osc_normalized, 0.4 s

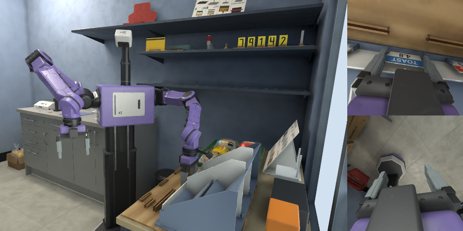R 432 -328 1030, 0 0 -100, 0 -100 0, 94. L 627 130 904, 1 1 -100, -55 83 0, 89. Base. Camera 1388 -368 1359, -87 47 -17, 47 88 3

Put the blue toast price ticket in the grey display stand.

[0.000, 0.000, 0.000, 0.000, 0.000, 0.000, -1.00, 0.000, 0.000, 0.000, 0.000, 0.000, 0.000, -1.00, 0.000, 0.000, 0.000]
